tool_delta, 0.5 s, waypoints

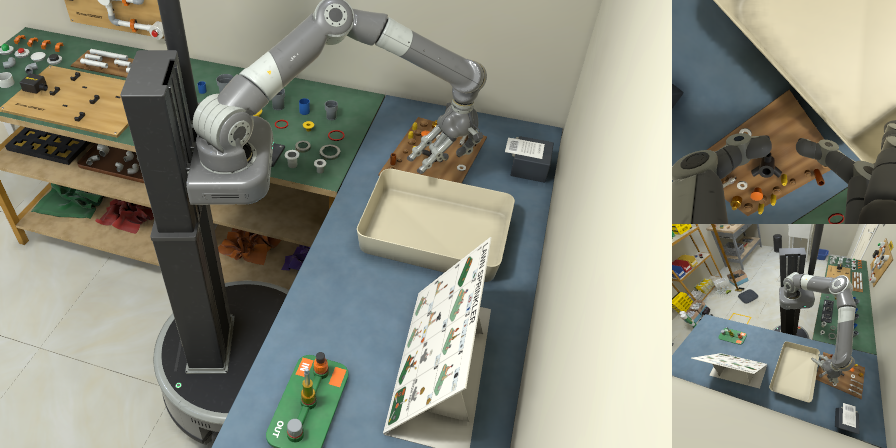R 343 1287 1562, -4 100 -1, -91 -4 -41, 29, tips 0 -27 158, 30 125 157, 0 25 160, -30 124 157. Base. Camera 1413, 0 71 70, 100 0 0

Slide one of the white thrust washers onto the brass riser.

R446415565500501495500t500500499i500501500m500500500r500501499 B500500500
